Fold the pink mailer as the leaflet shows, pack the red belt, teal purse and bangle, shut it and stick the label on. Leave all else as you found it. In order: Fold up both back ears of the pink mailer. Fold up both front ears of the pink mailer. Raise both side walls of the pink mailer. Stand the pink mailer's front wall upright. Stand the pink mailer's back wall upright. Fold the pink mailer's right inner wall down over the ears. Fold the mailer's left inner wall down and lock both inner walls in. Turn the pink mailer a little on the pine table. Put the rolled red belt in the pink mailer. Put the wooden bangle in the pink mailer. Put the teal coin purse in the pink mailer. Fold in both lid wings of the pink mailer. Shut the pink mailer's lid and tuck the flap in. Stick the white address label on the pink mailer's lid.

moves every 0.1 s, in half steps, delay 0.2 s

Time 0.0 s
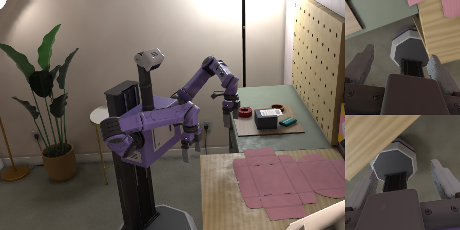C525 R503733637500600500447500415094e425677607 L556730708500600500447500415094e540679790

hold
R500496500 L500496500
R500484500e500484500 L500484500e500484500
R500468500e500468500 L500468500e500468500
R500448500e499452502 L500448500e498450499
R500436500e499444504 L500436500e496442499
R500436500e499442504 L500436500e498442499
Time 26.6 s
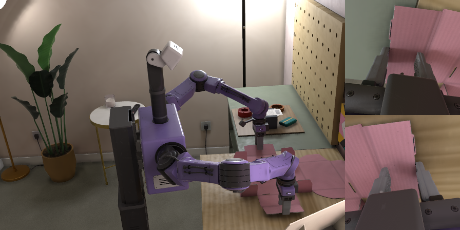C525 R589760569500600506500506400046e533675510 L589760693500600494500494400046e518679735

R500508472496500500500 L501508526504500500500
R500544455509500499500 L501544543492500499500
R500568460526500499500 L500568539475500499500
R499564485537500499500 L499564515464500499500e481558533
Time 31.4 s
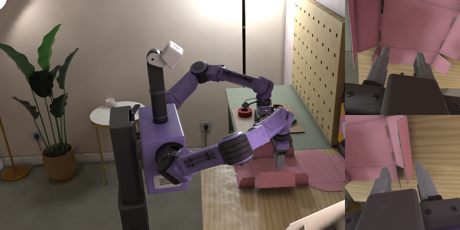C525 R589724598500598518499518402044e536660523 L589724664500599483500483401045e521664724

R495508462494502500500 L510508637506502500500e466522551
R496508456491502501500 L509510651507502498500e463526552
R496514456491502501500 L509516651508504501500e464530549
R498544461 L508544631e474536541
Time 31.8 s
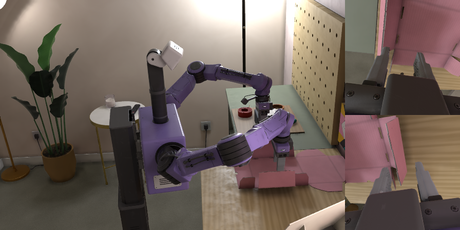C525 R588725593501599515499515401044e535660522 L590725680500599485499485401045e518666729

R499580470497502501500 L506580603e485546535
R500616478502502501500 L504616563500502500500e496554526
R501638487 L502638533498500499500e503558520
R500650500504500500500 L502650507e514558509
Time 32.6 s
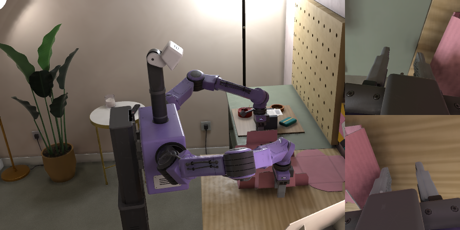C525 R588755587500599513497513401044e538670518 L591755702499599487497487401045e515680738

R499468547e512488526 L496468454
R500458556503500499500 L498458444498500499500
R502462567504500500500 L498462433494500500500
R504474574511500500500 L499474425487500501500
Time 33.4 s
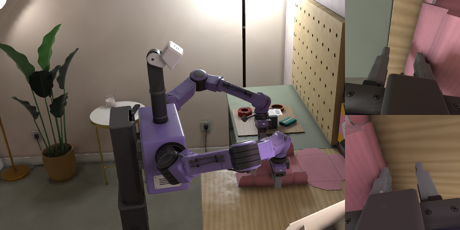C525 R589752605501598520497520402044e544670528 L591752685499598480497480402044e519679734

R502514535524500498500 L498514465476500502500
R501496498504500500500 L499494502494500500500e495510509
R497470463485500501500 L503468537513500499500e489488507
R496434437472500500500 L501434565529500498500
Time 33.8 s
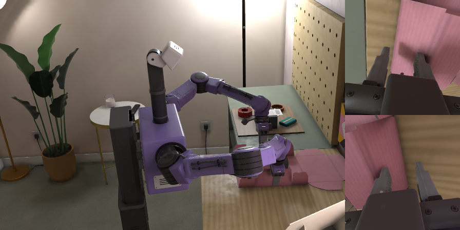C525 R589754612501594534497534406044e546675527 L590754677499594466497466406044e520682734

R495406428468500501500 L500406573533500498500
R496380437470500501500e466432500 L501382565532500499500
R498370450474500501500e467434507 L501372548528500500500
R500378472480500501500e474444512 L502378529520500499500
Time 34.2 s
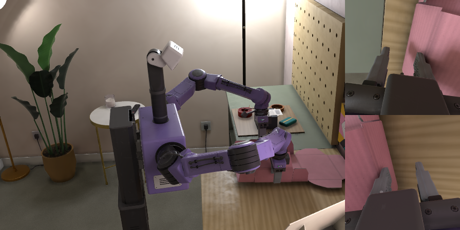C525 R588744604501598522498522402044e543669525 L591744685500598478497478403045e518678735

R499400487485500501500 L499398513513500501500
R500434496 L498434506
L499466502
L501488503502500501500
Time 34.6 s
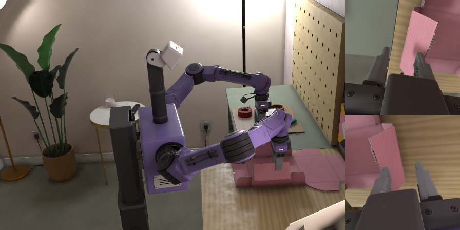C525 R588727599501599512497512401044e538660526 L591726690500599488497488401045e515669733

hold
R501498498 L500498500
hold
L501500496501504498540
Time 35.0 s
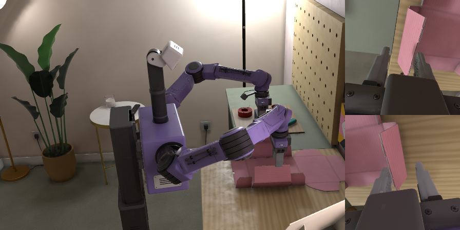C525 R588724599500599510497510401044e537658527 L591724690499599489497489401045e515667732

R498502493 L516500487503526499540
R499508485 L531502475503556497537e539516472
R499512474 L548502465504584495500e555524457
R503518465 L558502456505602493500e563530447
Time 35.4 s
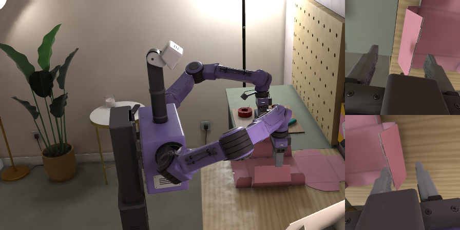C525 R588724599500599510497510401044e537658527 L592724689499599490490490401085e516667731

R502524460 L562504451505610493500e564530439
R502530460500502500500 L564504449507614494500e565534431
R503540465502502501500 L564504449507616494500
R506548472 L566506450507618492500
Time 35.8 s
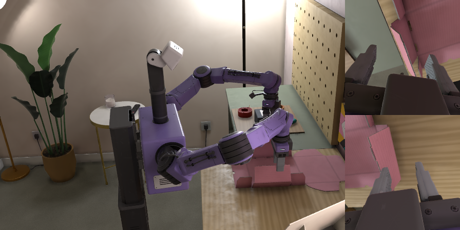C525 R588727593500599510497510401044e536660524 L601724683497600493441493420086e525670724

R507554481502500501500 L566518450505618491500
R508556490 L563540453505612491500
R510558497503500499500e515530495 L548584463504586495500e535564447
R508558501 L533628476503558497500e526578471
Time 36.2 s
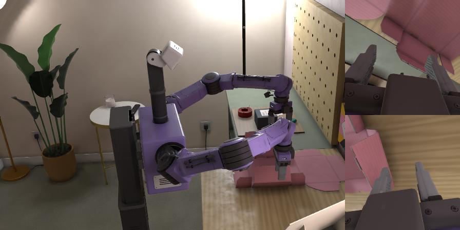C525 R589734589500599511497511401044e536663520 L611725675498600498405498470086e534676712

R510560502503500499500 L518660487501530496500e517582494
R510558502503500499500 L508670497e512580502
R509558504 L503654499e505570504
R506558507502500501500 L499628502e504560501
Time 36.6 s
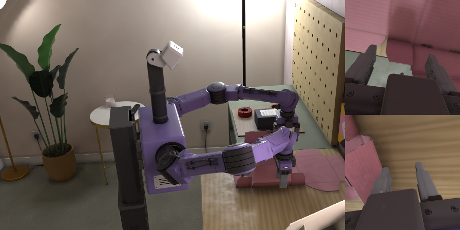C525 R591742589500599512497512401044e538667520 L616741671499600500400499501086e540686705

R504558512502500501500 L500596500
R504552519 L500570500500500500500
R502530529 L500544500
R502506539
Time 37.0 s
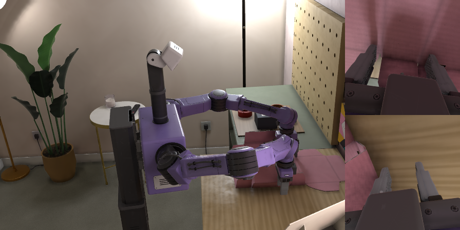C525 R592751590500599513497513401044e541671521 L616763671500600500400500503086e540696705

R505488553503500499500
R507478567504500500500
R506482575511500500500
R505490581519500501500e519510524
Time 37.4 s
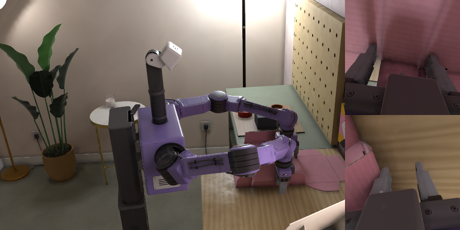C525 R592754595501599514496514401044e544672525 L616765671500600500400500503086e541698703

R506506579528500500500
R506518575537500499500
R507528565539500500500
R505530553537500499500
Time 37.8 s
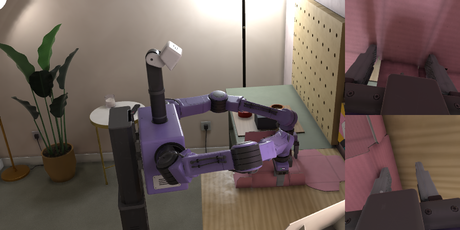C525 R592752608501597524497524403044e546672530 L616765671500600500400500503086e541697703

R506524534
R506516519513500499500
hold
hold
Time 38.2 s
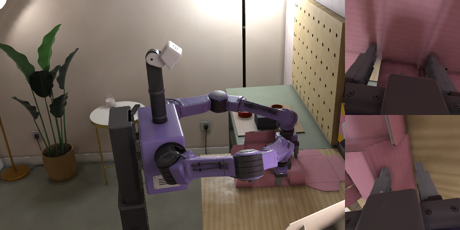C525 R592756616502591541497541409044e548679528 L616765671500600500400500503086e541697703

hold
hold
R503484475487500501500
R500464449471500502500e487460499
R492434424461500502500e476438495
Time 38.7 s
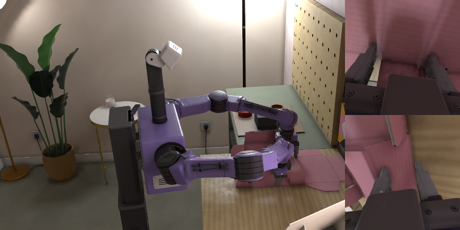C525 R592756616502591542497542409044e548680528 L616765671500600500400500503086e541697703

R482408418456500503500e466424494
R466382431461500502500e457414494
R452370458465496502500e455414500
R436384510473476498500e470426523
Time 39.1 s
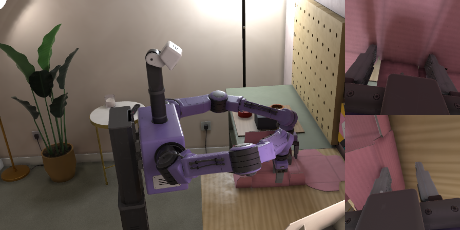C525 R591746606501597524497524403044e545672527 L616765671500600500400500503086e541697703

R428414560478450496500e492442550
R423452606483424494500e517464579
R426484632486404492500e534484601
R427504646488394493500e541500616
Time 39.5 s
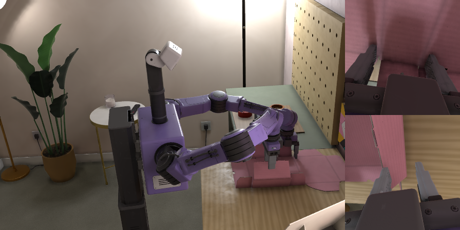C525 R580728607501599511511510401044e539660528 L616765671500600500400500503086e541697703

R429514653488390491500e542510627
R431522653490390492500e537520634
R432534652490392492500e532532636
R437558643492398493500e528548635
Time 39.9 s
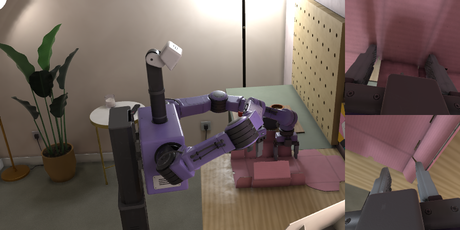C525 R570728626502600504556503418044e545658545 L616765671500600500400500503086e541697703

R442584630492408493500e524564629
R451614612494422493500e521578615
R460632594496434494500e515586600
R470630572498448495500e510584581
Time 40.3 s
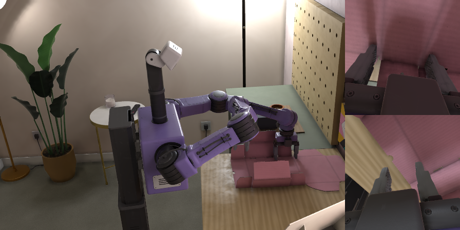C525 R558737651505600500594495466044e550664567 L616765671500600500400500503086e541697703

R479612554499462497500e504572562
R489576534501476498500
hold
hold
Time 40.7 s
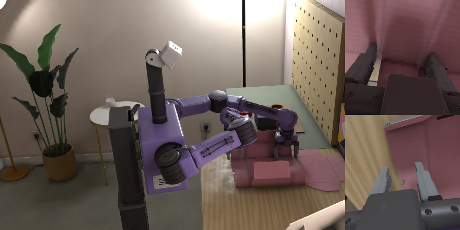C525 R553754661507600499599493491044e551677581 L616765671500600500400500503086e541697703

hold
R504504501500500500500
hold
R506506502
R508522501
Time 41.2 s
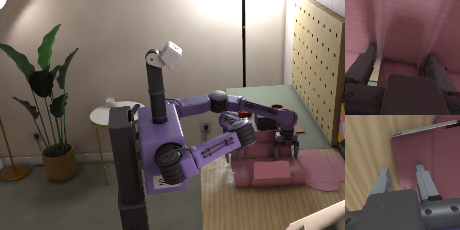C525 R552759663508600500600492497044e551680583 L616765671500600500400500503086e541697703

R512540502
R510546502
R510540502
R515524501
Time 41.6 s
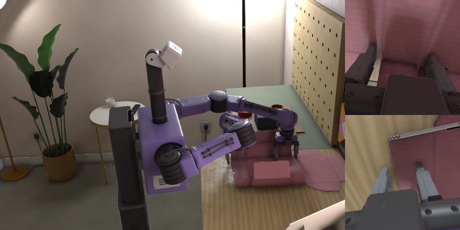C525 R553761664508600500600492497044e551681584 L616765671500600500400500503086e541697703

R519514501e503514497
R523510500e503512497
R526508499e503510497
R528502500e502502494
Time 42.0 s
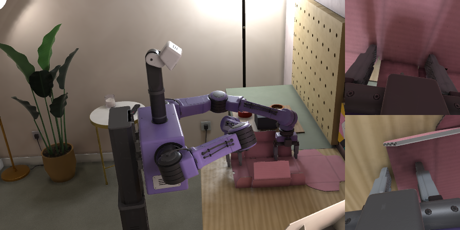C525 R554765664507600500600493497045e552684585 L616765671500600500400500503086e541697703

R522494500e501496498
R517482500e500488496
R519470501e500486496
R526458499
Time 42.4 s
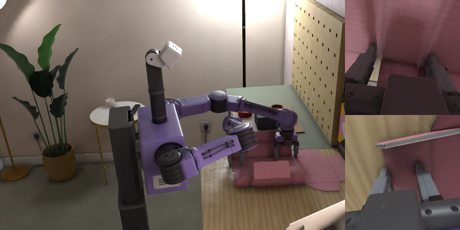C525 R555765664506600500600494497046e552685584 L616765671500600500400500503086e541697703

R530454501500500496500
R513460501499500487500
R492478503500502478500
R480512503499500470500
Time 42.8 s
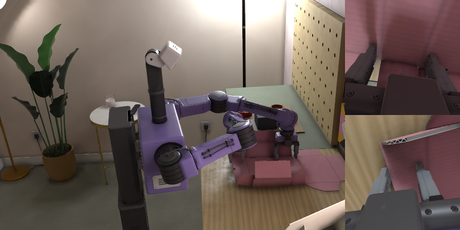C525 R556760663506600500600494497047e552682583 L617765671500600500400500503086e541697703

R478544502499500468500e483484532
R496552500499500474500e490502526
R520542499
R530512499499500502500
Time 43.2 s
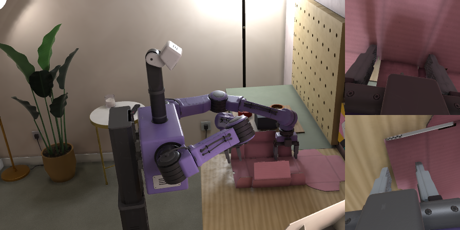C525 R554759664519598499598481497044e550677586 L616765671500600500400500503086e541697703

R530484501501500515500
R530460499502500522500
R534450500506500528500
R540450500520498527500e523516438
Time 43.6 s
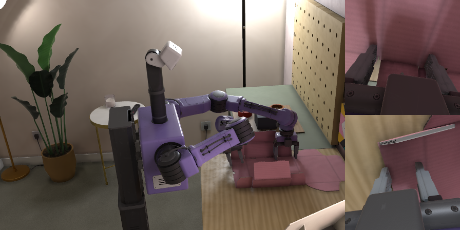C525 R557762664521598499598479497044e550679586 L616765671500600500400500503086e541697703

R545456500534498524500e529526417
R548468499547498518500e531536396
R546478498553498514500e527546390
R537486499554496510500
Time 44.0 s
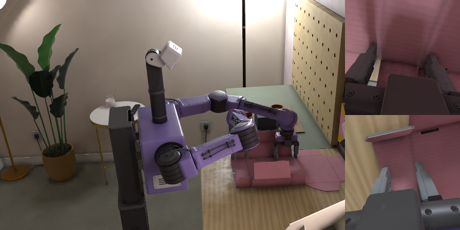C525 R562754664508599510600493496044e553680578 L616765671500600500400500503086e541697703

R528490500551496507500
R517494500537498503500
R511498500523500502500
hold
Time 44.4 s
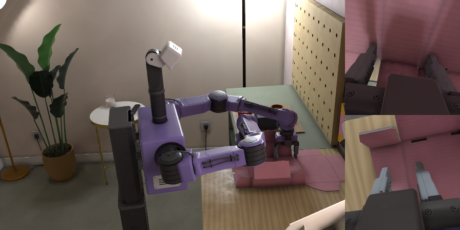C525 R567751663502593538600499496044e557687562 L616765671500600500400500503086e541697703

hold
hold
hold
hold
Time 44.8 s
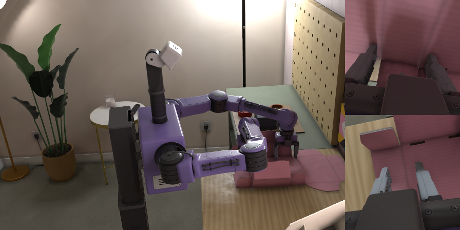C525 R567751663502590544600500496044e557690557 L616765671500600500400500503086e541697703

hold
R506504502
R507506503
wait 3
R501506503496500500500
R482518502479500499500
R463530503461500496500e494466577
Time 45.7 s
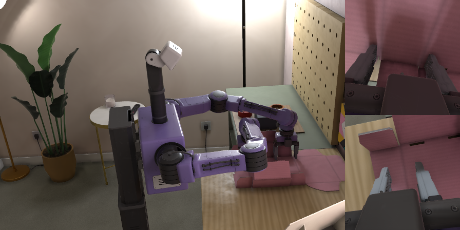C525 R568751663502590544600500496044e557690557 L616765671500600500400500503086e541697703

R443540504445502494500e486454610
R435546503437502491500e476458630
R444554502442502491500
R457562501453502493500
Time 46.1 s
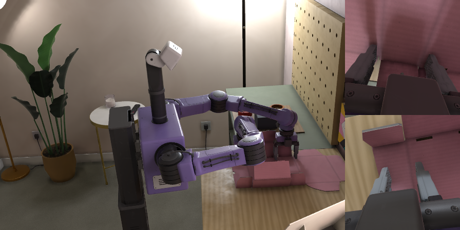C525 R563755664503596529600498496044e556686566 L616765671500600500400500503086e541697703

R477558500470502495500
R492546499
R507530498494500500500
R517516500
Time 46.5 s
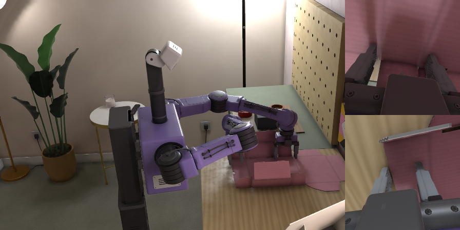C525 R555763664508600502600492497044e552683583 L616765671500600500400500503086e541697703

R523514500
R530514501
R530512499
hold
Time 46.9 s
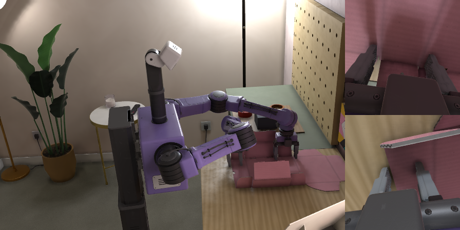C525 R554765664507600500600493497045e552684585 L616765671500600500400500503086e541697703

hold
hold
R524506498e502504494
R524500498
R524496498
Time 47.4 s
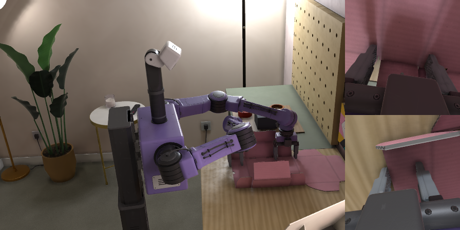C525 R555765664505600500600495497046e552685585 L616765671500600500400500503086e541698703

R523488500
R523480500 L499526502
R521472501
R525468501
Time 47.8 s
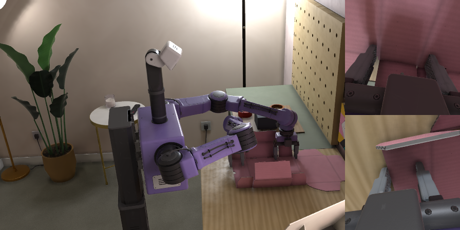C525 R556765663506600499600494497046e552685584 L616765671500600500400500503086e541697703

R530468501
R530476501
hold
hold
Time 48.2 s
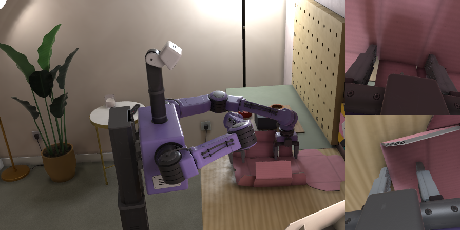C525 R557760663506600499600494497046e552682584 L617765671500600500400500503086e541697703

hold
hold
hold
hold
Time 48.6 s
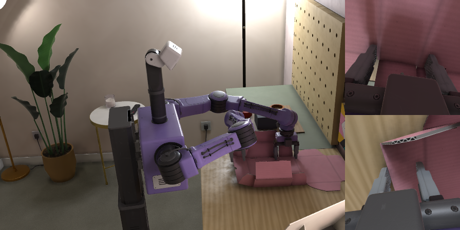C525 R558758663506600499600494497046e552681583 L617765671500600500400500503086e541697703

R527492502
R528484500
R506484500501502487500e497482497
R480496503500502477500e490470505
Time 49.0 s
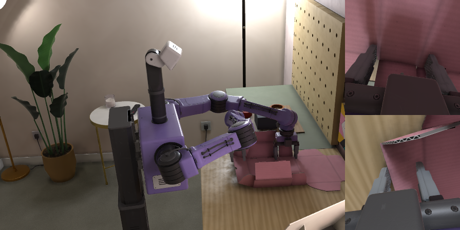C525 R558758663506600499600494497046e552681583 L617765671500600500400500503086e541697703

R467526502499500468500e486476520
R464550504500500466500e483486532
R478550502499500474500e487496527
R490534503e491496518
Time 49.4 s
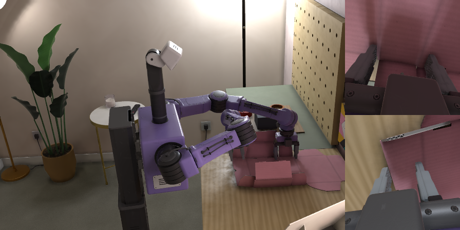C525 R556757664515599499599485496044e551678584 L617765671500600500400500503086e541697703

Re495496507
hold
R502504501
hold
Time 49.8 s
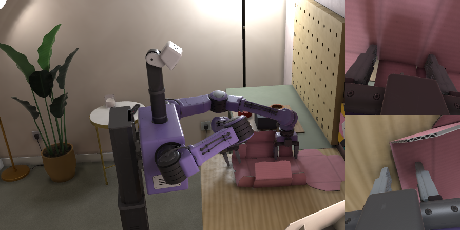C525 R553763664526597499596474496044e549677588 L617765671500600500400500503086e541697703

R506504500
R522510500
R539512498501498503500
R543500499501498509500
R541482499501498515500
